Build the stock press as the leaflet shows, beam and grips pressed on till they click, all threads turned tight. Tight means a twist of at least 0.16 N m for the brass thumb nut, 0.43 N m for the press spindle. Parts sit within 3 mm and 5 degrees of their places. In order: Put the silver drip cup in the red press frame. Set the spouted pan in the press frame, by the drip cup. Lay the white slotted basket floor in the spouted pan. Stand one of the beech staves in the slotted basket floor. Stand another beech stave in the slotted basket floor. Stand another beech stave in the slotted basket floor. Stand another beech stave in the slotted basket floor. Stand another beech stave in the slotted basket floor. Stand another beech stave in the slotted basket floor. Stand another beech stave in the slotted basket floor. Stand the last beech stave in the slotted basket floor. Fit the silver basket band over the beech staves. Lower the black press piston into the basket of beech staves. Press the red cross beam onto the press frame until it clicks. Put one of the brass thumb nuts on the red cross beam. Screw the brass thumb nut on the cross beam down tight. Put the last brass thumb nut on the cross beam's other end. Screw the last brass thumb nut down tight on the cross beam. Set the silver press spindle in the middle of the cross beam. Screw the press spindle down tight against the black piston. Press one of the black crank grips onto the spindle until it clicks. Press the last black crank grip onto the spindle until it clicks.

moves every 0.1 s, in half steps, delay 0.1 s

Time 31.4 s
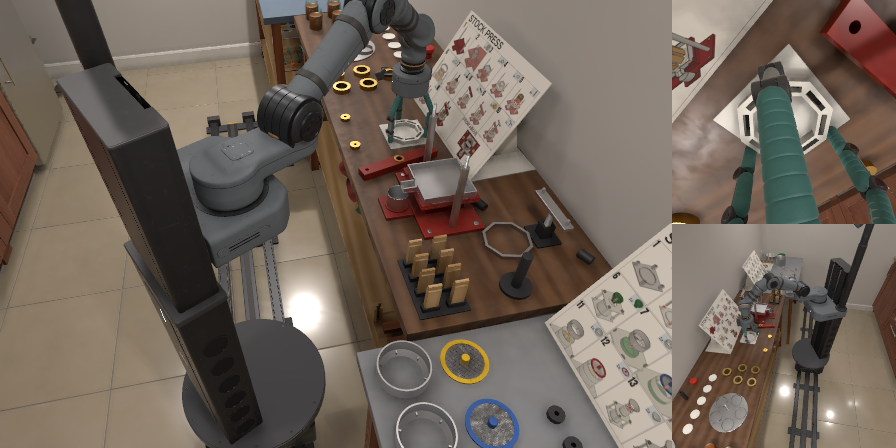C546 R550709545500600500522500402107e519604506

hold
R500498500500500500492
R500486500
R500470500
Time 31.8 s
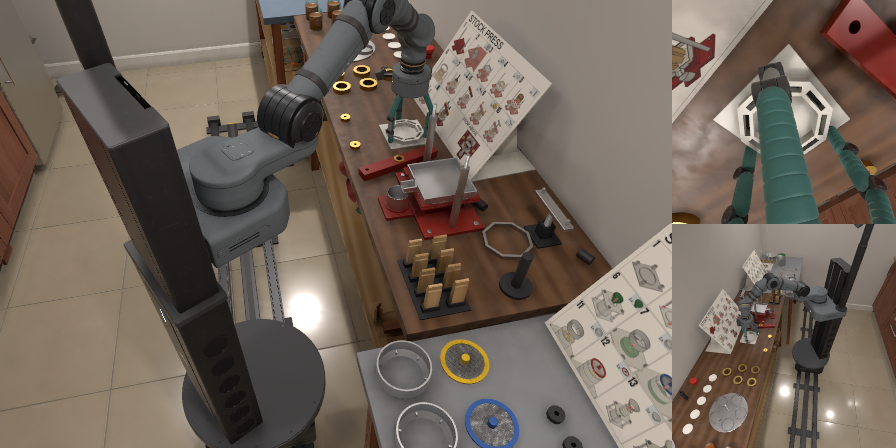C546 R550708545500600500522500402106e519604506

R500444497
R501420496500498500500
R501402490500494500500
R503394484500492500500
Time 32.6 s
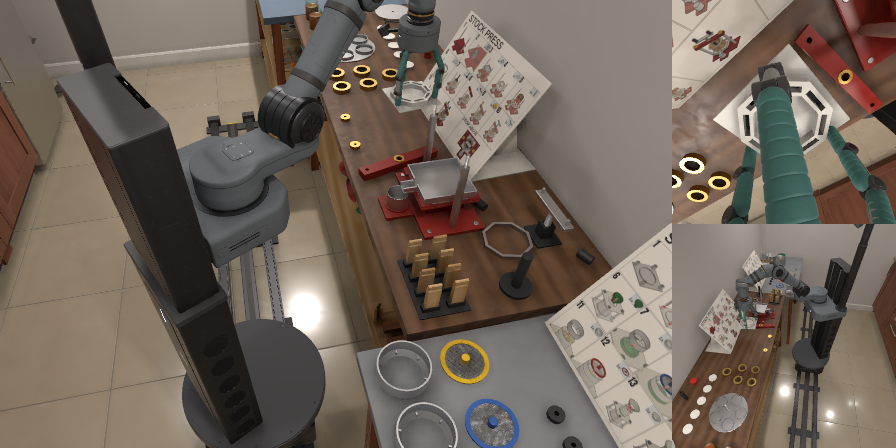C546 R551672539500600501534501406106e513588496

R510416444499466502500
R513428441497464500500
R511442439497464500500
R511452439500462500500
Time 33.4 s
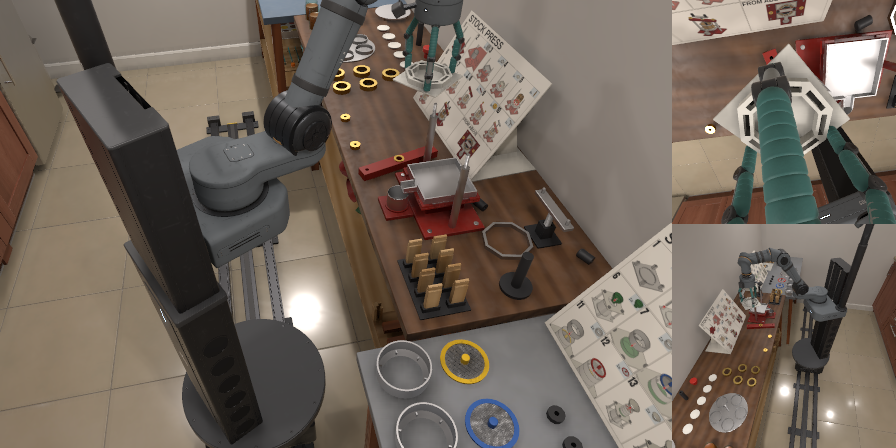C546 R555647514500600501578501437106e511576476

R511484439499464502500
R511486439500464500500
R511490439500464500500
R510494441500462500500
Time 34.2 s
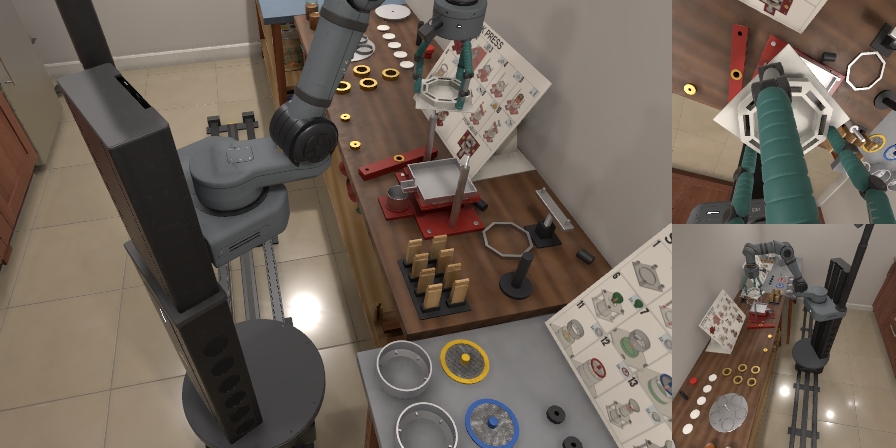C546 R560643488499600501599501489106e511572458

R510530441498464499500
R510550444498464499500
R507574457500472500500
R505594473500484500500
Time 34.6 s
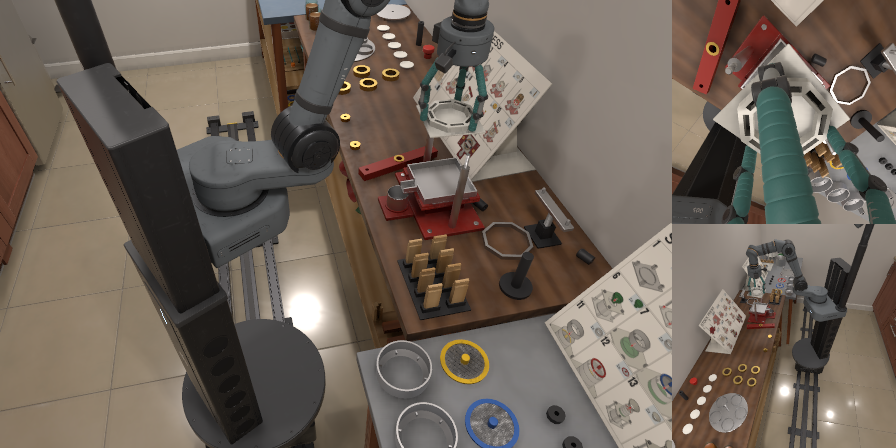C546 R563652476500600500599500516106e510570450

R502604488500494500500
R500606497500498500500
R500600500
R502588501
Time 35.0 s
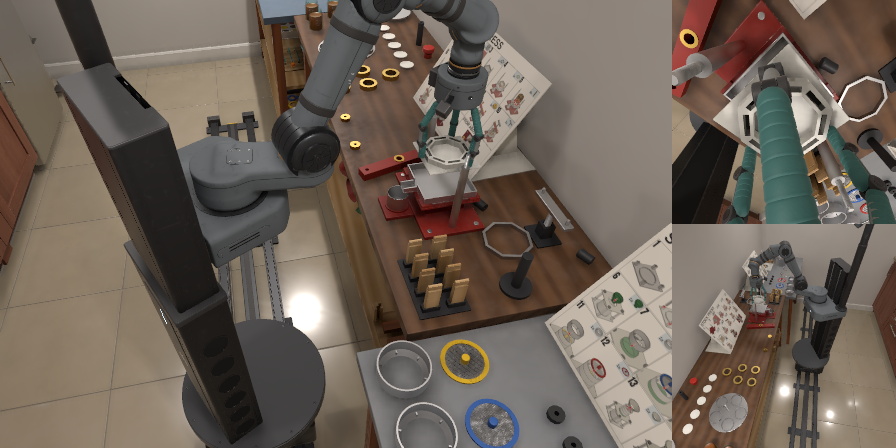C546 R563675473499600500598501521106e516573450

R500562503
R499538502
R498516499
hold
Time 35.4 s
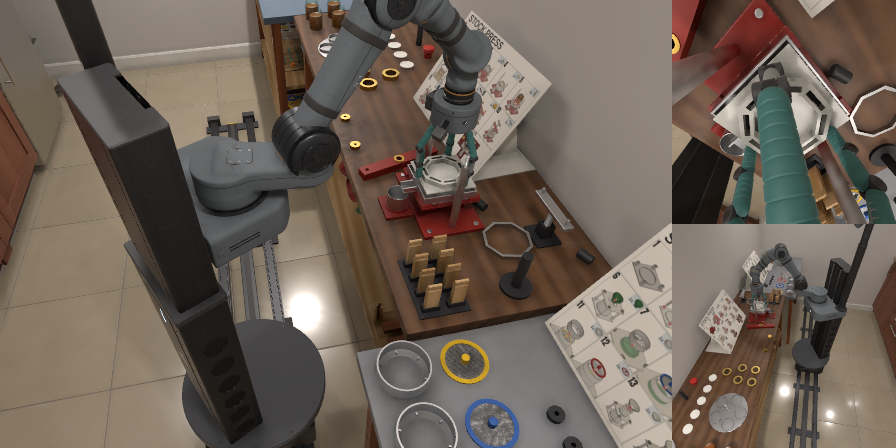C546 R563687473499600500598501521106e522577453

R500498500
hold
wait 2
R502504501
R500508503
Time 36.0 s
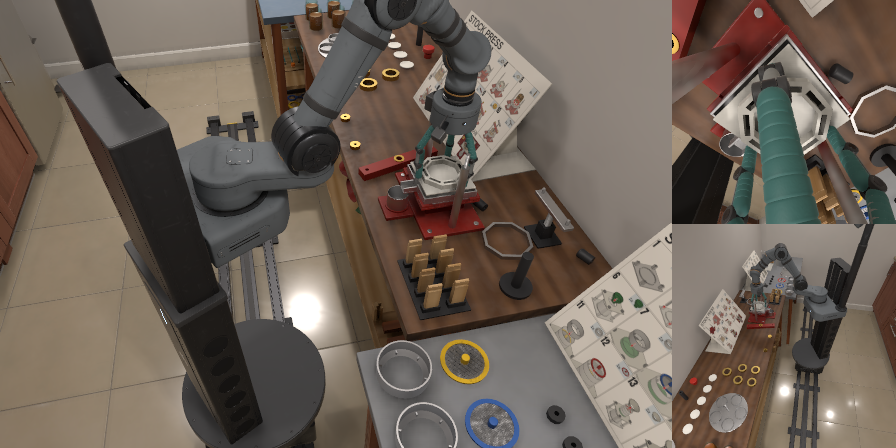C546 R563687473500600500598500520106e522577453

R500510503
R499510502
R500512500
R500512500
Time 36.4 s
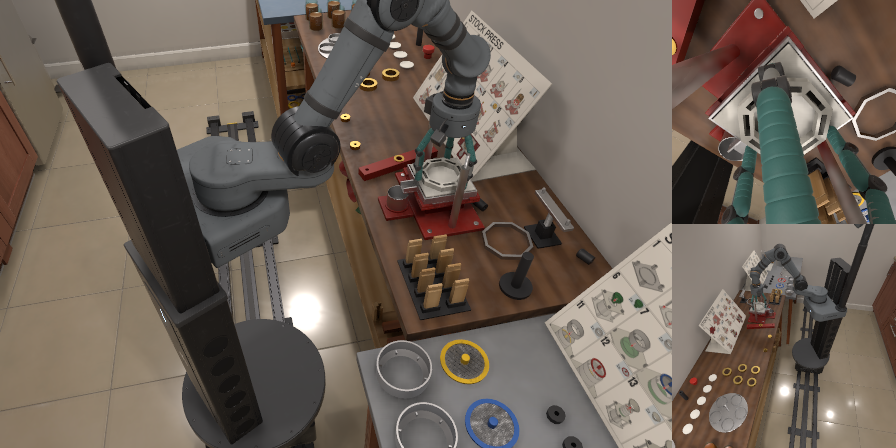C546 R563689474500600500598500520106e523578453

R500508500
hold
hold
R501506498
R500512497
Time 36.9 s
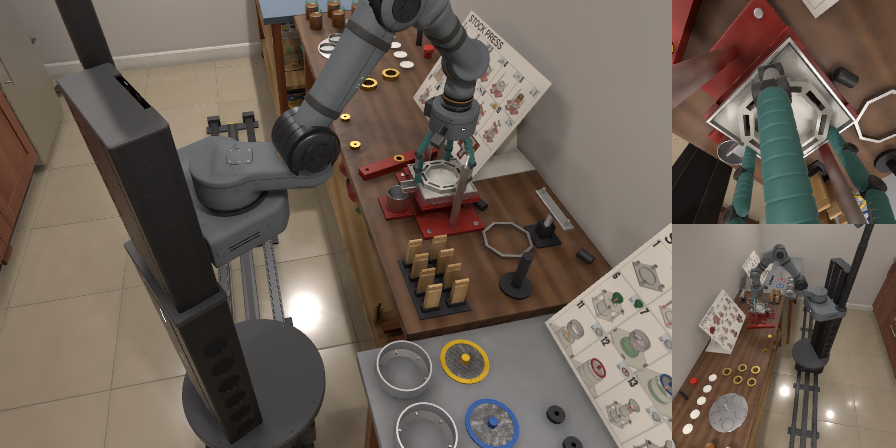C546 R563691474499600500598500520106e524578454

R500512497
R500508500498500499510
R500504500498500499504
hold
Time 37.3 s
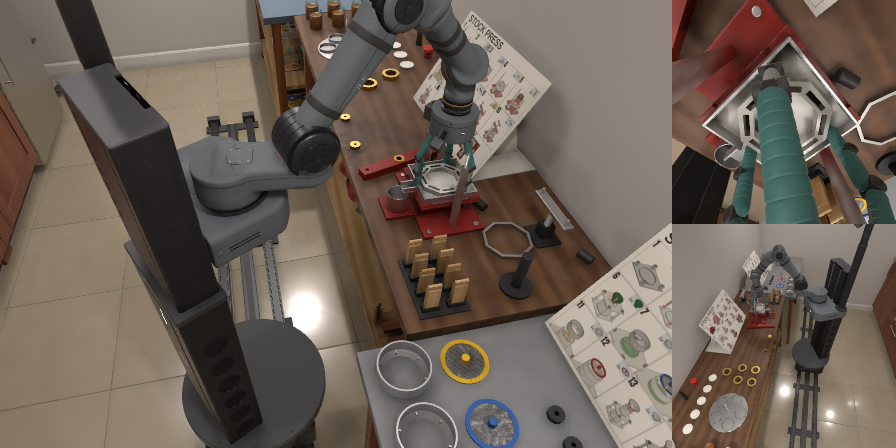C546 R563693474500600500598500520106e525579454

hold
hold
hold
R500498500
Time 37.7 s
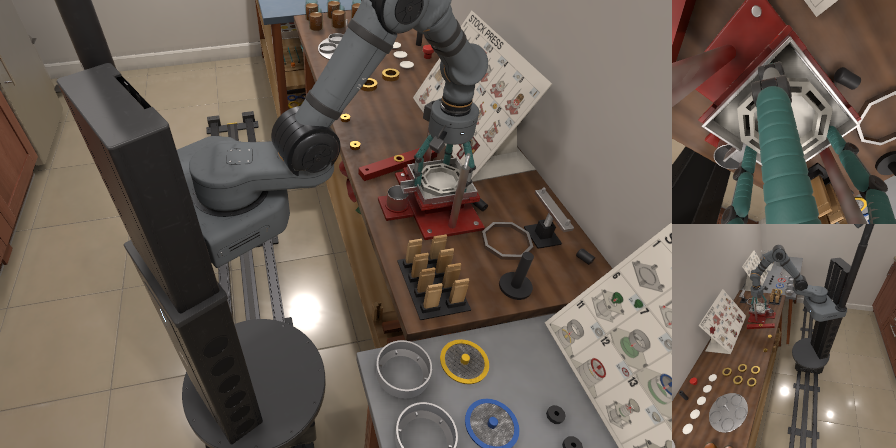C546 R563693474500600500598500520108e525579454

R500488500
R497476500
R488466498
R474464494e470478477
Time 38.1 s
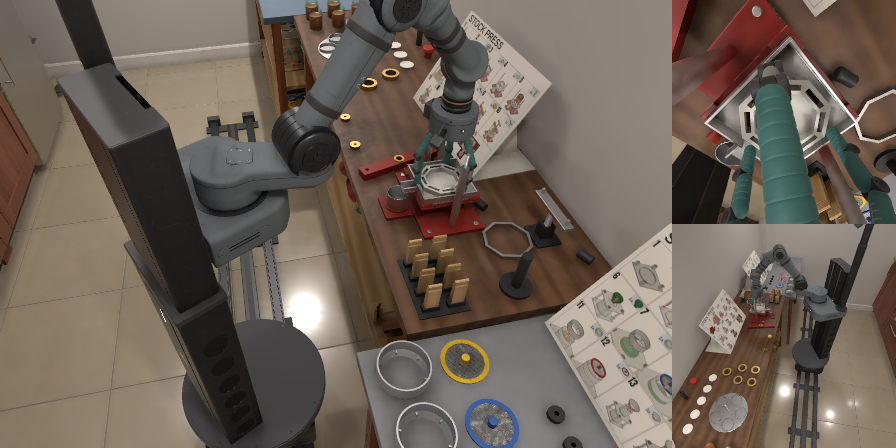C546 R563691473500600500598500520110e523578454

R446470486e453472472
R423478477502500501460e439466470
R407484474502500501460
R404490472499500502460
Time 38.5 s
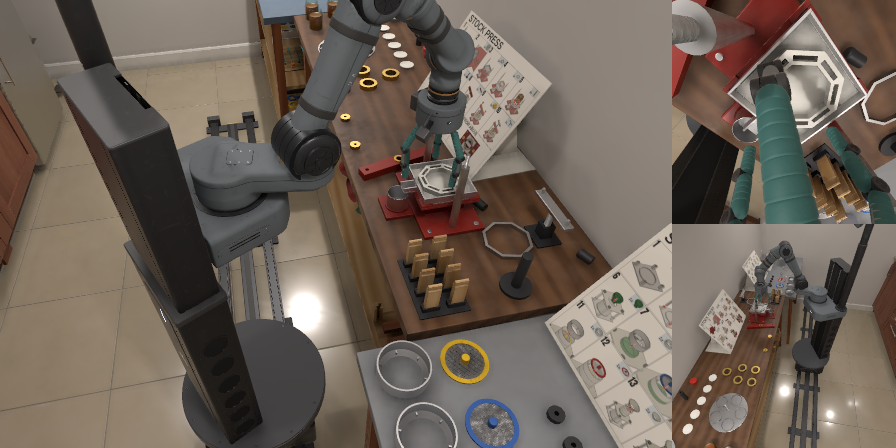C546 R553685470501600500598499520109e513572448

R416494457499500502460
R436494442500500503460
R470492423500500503460
R503492412500500503460
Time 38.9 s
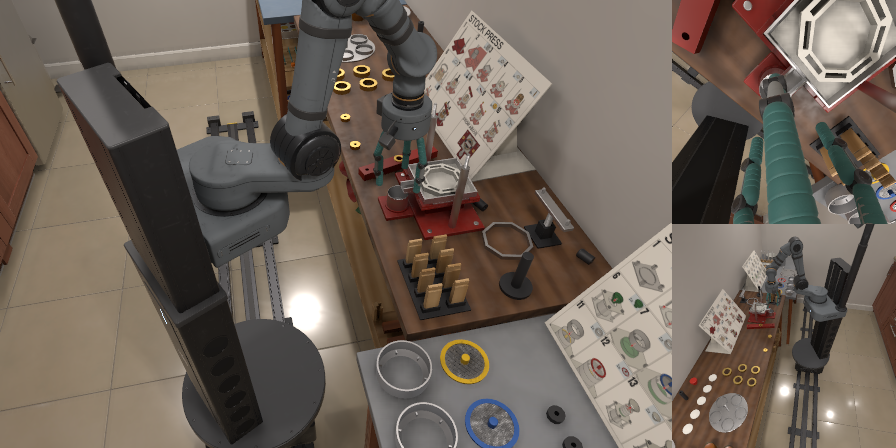C546 R535683461501600500598499520079e499567440

R530494408499500502460
R547494409499500502465
R557496412
R556500417
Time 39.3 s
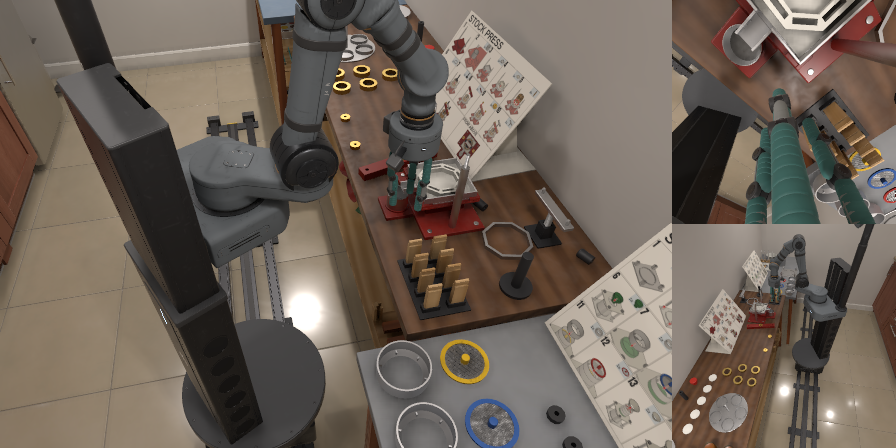C546 R540681442500600501598500521043e499566429

R550508424
R542514436
R528518461
R514518483
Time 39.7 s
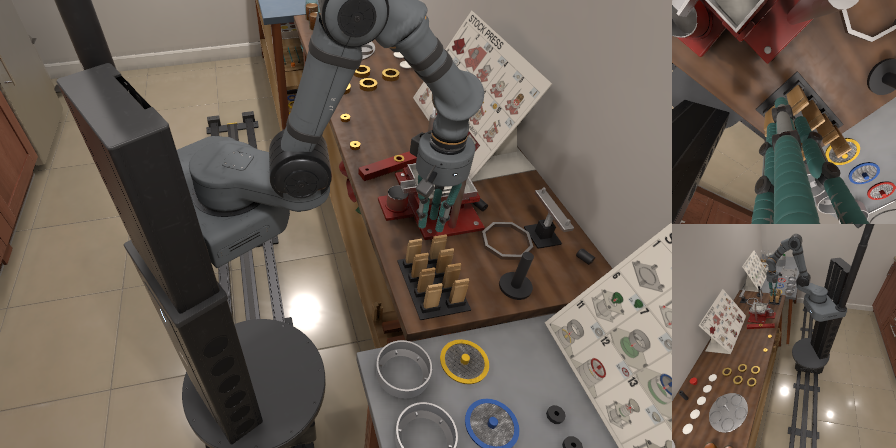C546 R551682426499600501598500521026e508569421

R503512497
R500504500
hold
hold
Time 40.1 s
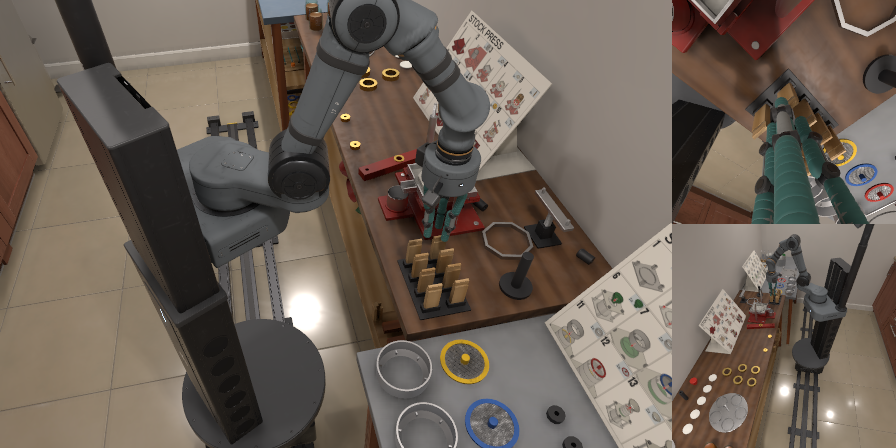C546 R552685424500600500598500521026e510570420

R499508502
R499518502
R500530500
R503538500
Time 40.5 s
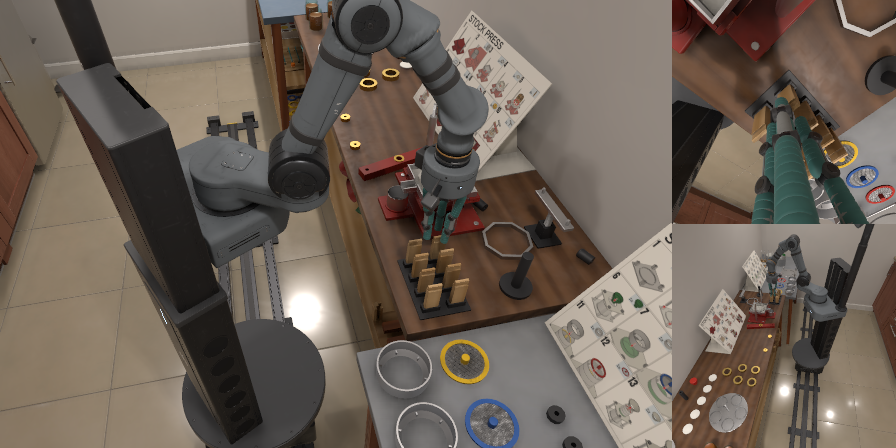C546 R552688424500600500598500521026e511571420

R500534500
R500522500
R500510500
R500504500500500500474
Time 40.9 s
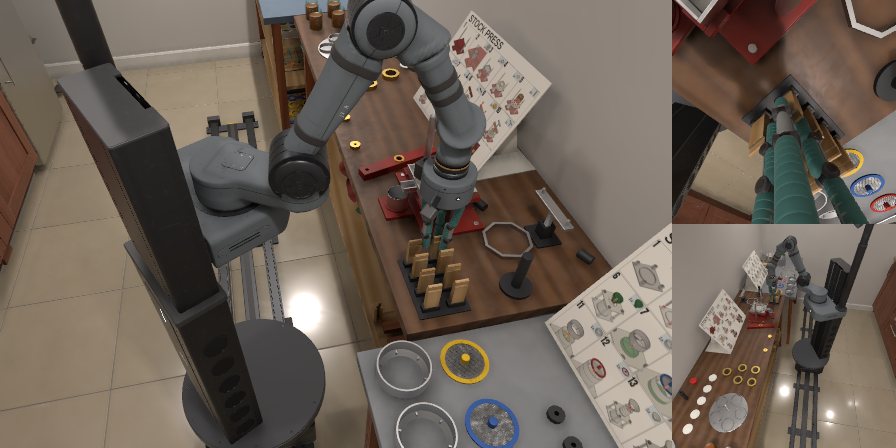C546 R552694424500600500598500521026e517573421

R500500500
R500496500
hold
hold
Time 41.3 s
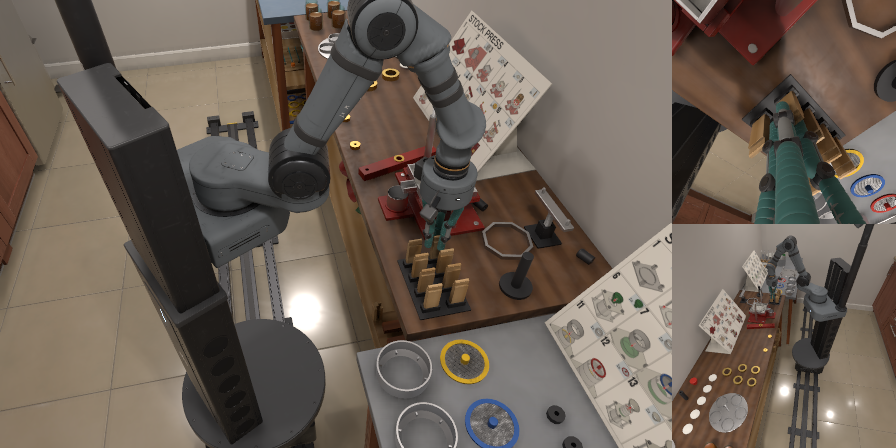C546 R552694424500600500598500521015e517573421

hold
hold
hold
R500498500
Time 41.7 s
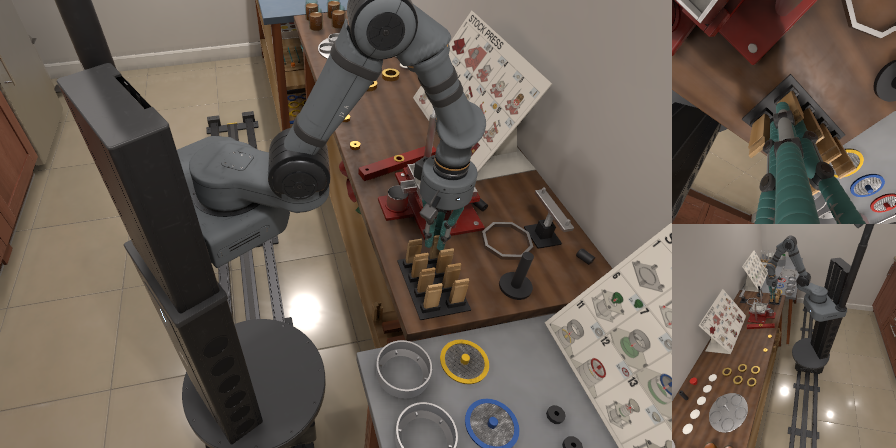C546 R552694424500600500598500521014e517573421

R500488500
R502474501
R496450507
R492434519
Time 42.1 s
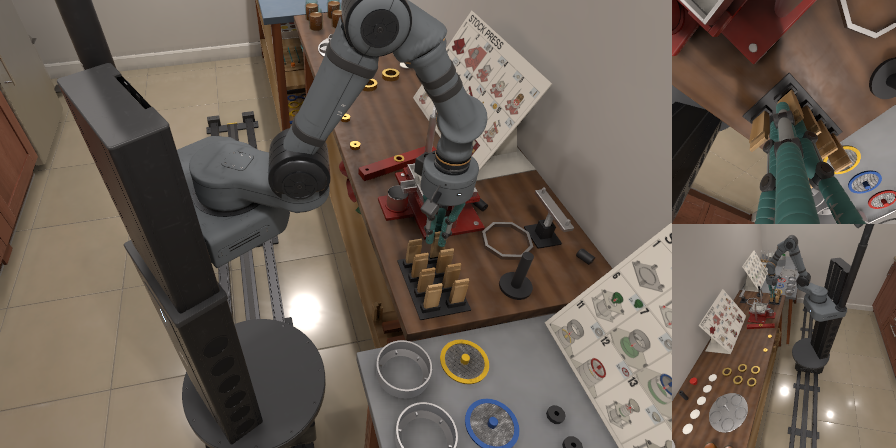C546 R552690424500600500598500521014e514572421

R483438543500500497500
R478452567501500496500
R488464586501500496500
R509468596501500496500
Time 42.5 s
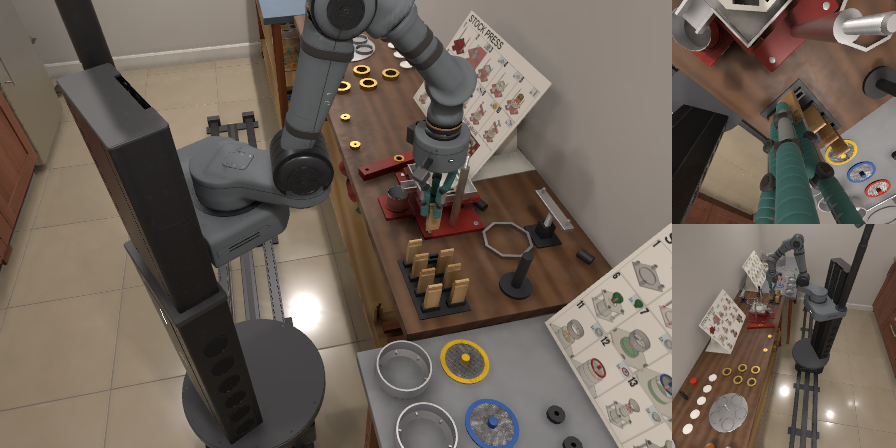C546 R549677435503600501598497521014e502567424

R532472597502500494500
R548476592504500493500
R550488578504500493500
R544500563502500494500
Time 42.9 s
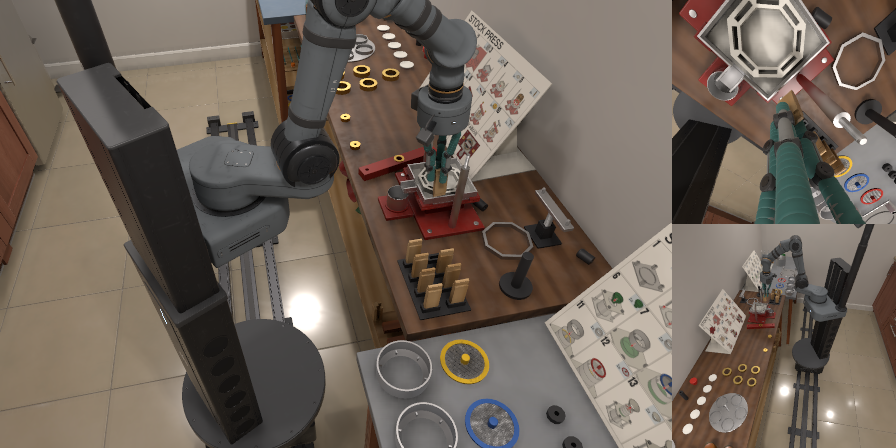C546 R556671455507600501598492520014e503567434

R530512538
R516518518
R505514504
hold
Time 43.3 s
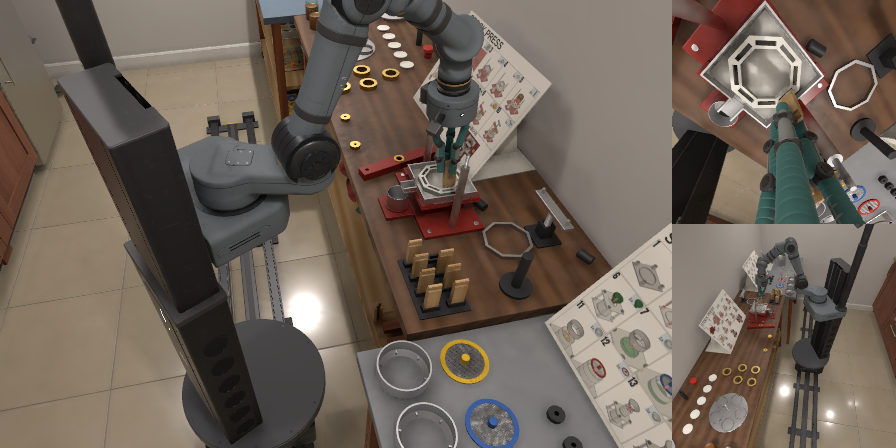C546 R562674462509600502597491520014e509569440

hold
hold
hold
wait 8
R501502498500498497500
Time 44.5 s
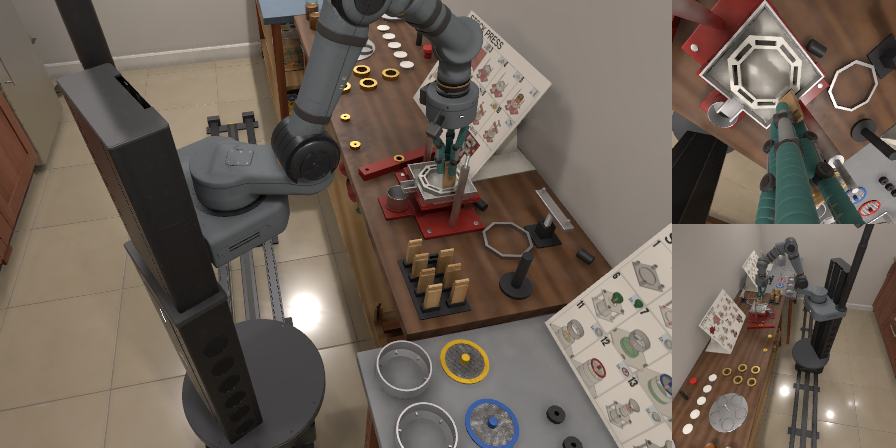C546 R561674462509600502597490520014e509569440

R503506497
R501508498
R503508500
hold
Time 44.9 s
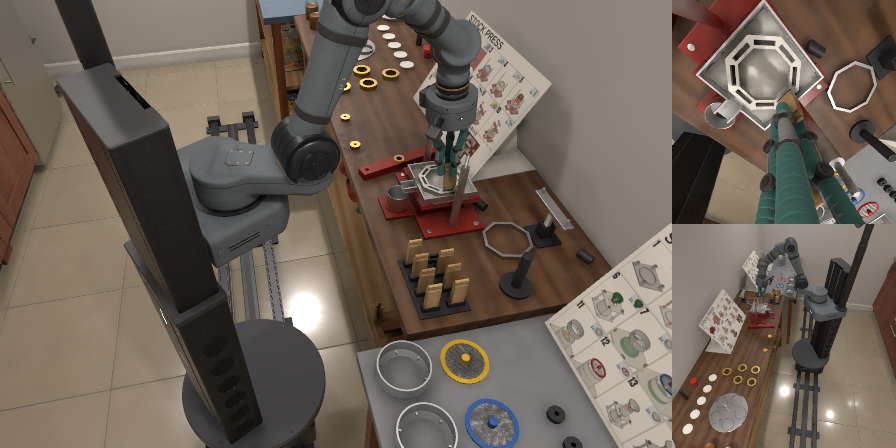C546 R562676462511599502597489521014e509569440

R500502500
R497500500
hold
R497502500
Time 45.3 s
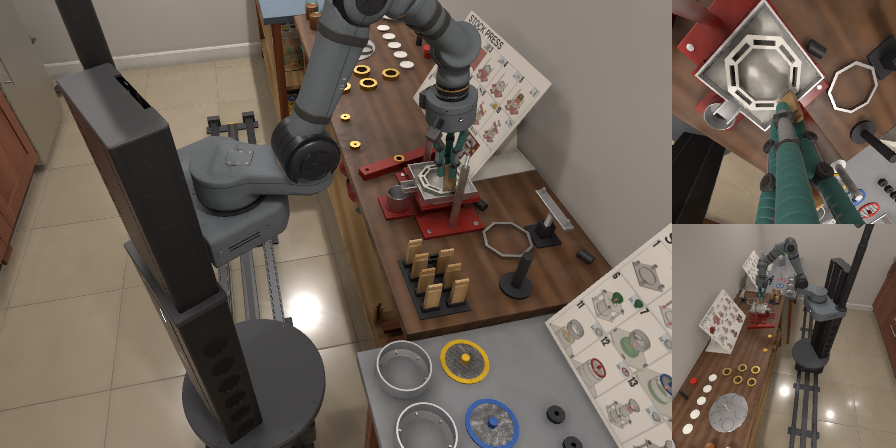C546 R562676462511599502597489521014e509570440

hold
R498504499499500502500
R501506498499500504500
R503504500
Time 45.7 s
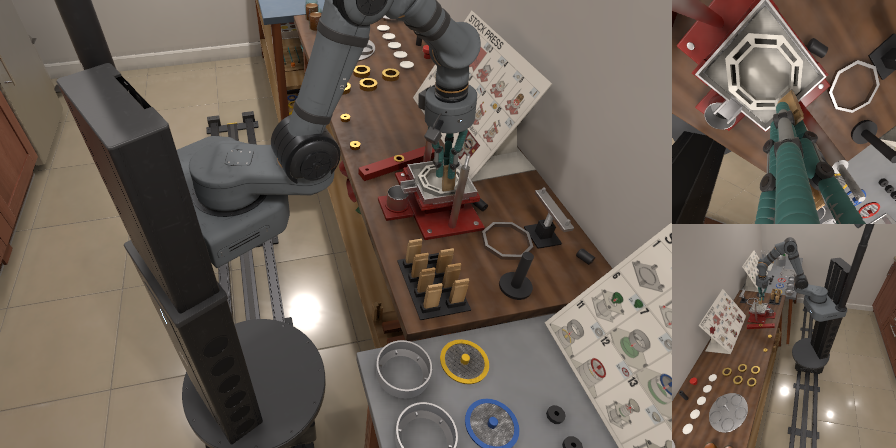C546 R561677462510600502597490521014e510570441

hold
hold
hold
hold
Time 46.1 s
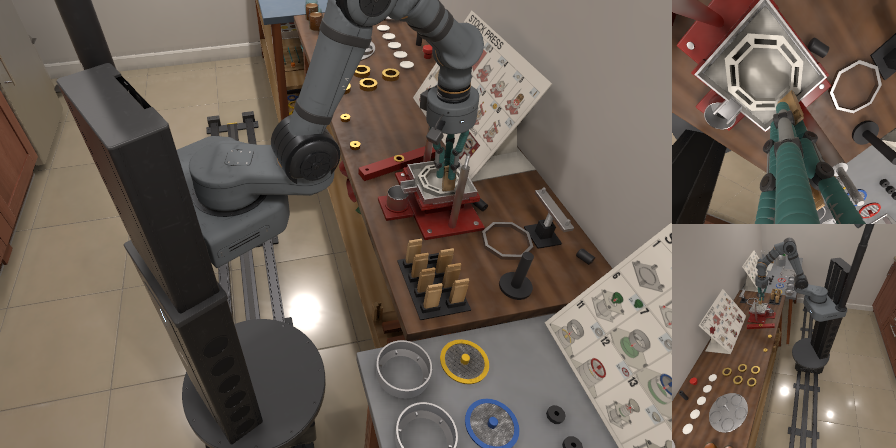C546 R562677462509600502597491521014e511570441

hold
hold
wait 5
R503502503498500506500
R506504502498500512500
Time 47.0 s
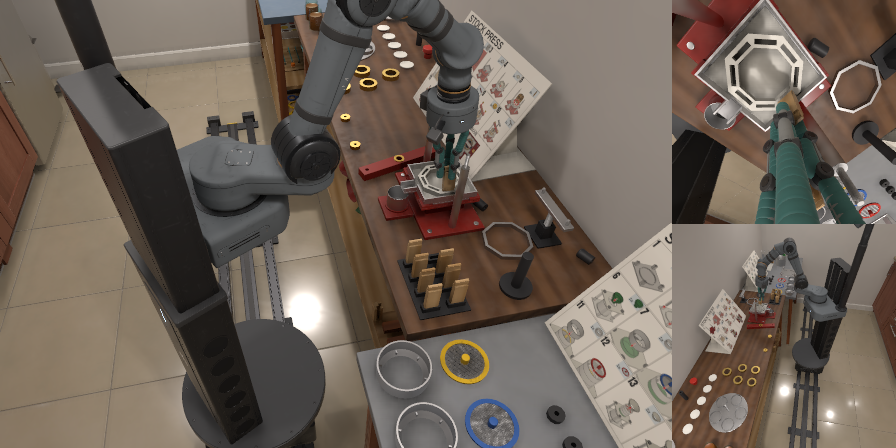C546 R562677462508600502597492521014e511570441

R509506502498500512500
R507506501498498509500
R503506500
R502504501500500500510
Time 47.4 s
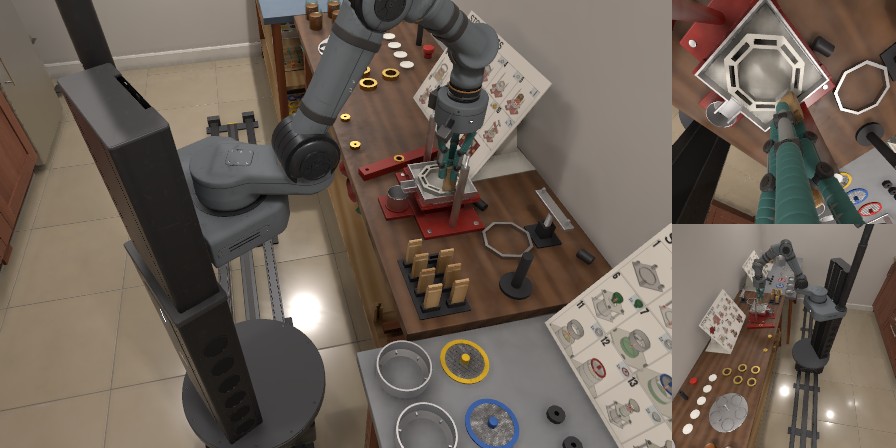C546 R563678462500600500598500522014e517573443

R500504500500500500509
R500502500500500500500
R500500500
R500496500
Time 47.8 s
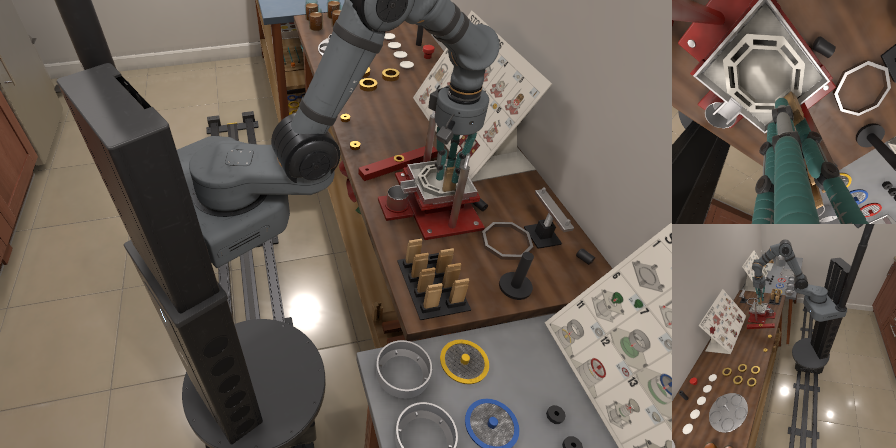C546 R563679462500600500598500522024e517573443

R500488500
R500476500
R497460497
R491452495
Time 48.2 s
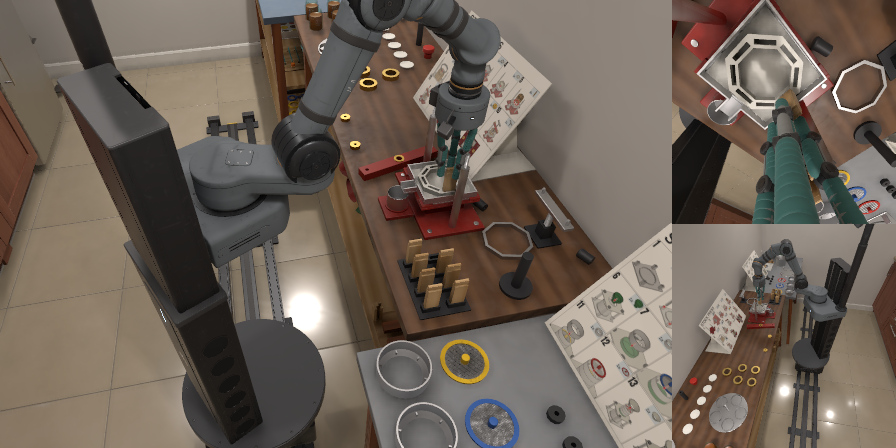C546 R563675462500600500598500522023e516573443

R472464484
R451484472500500500503
R433504452
R427518437
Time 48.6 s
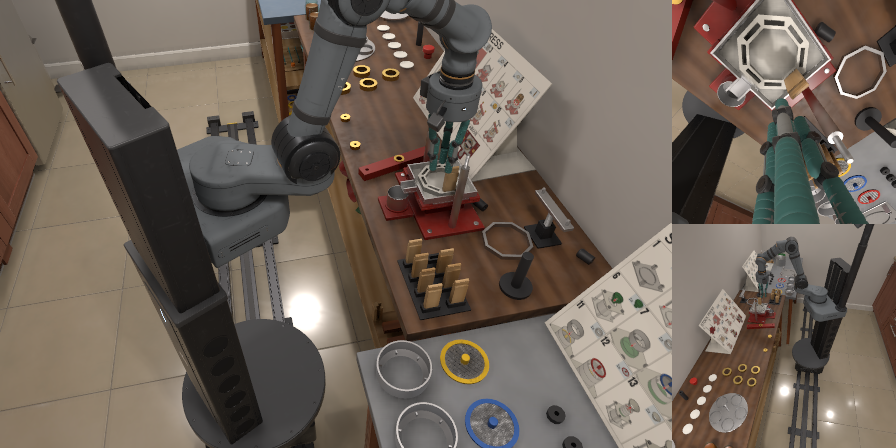C546 R556669458501600500598499522024e508569439

R437524422500502503500
R453526409
R467528402
R473530402
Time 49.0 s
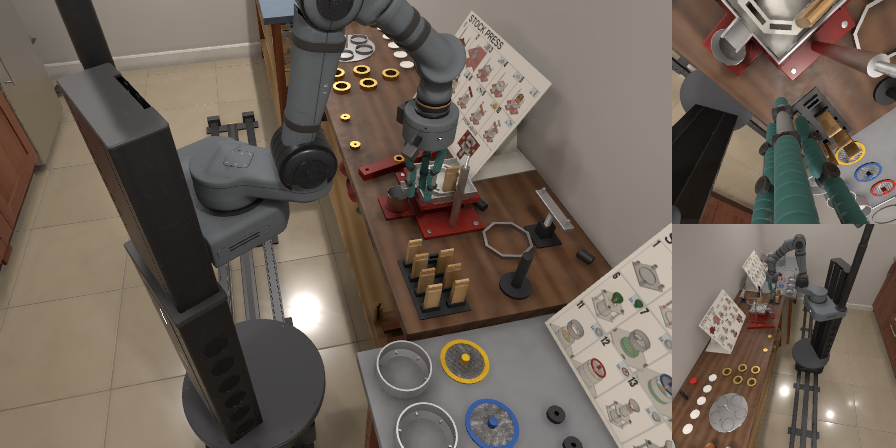C546 R543675440500600501598499521026e498566429

R478534411
R483538426
R490534455
R495528481
